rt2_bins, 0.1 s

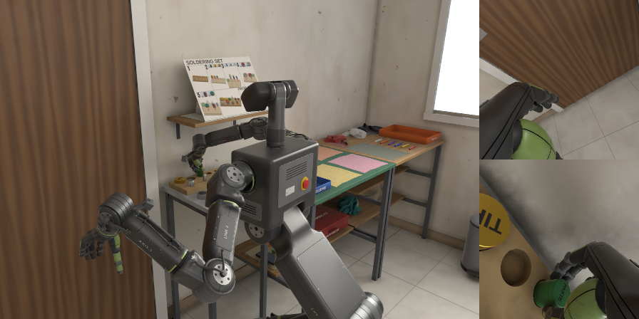R 659 -226 53, -5 -43 -90, 100 -8 -2, 30, tips 15 22 124, 24 68 126, 6 67 126, -10 42 57, -22 41 52. L 156 570 124, 0 0 -100, -100 0 0, 96, tips 15 12 123, 21 -106 124, 4 -106 125, -13 -107 122, -28 -104 102. Base. Camera -716 1004 711, 63 -71 -31, -75 -67 0

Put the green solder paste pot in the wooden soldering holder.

0 128 129 129 128 128 128 213 128 128 128 128 128 128 128 128 128 128 128 128 128 128 128 128 128 128 128 128 128 0 128 128 128 128 128 128 128 128 128 128 128 128 128 128 128 128 128 128
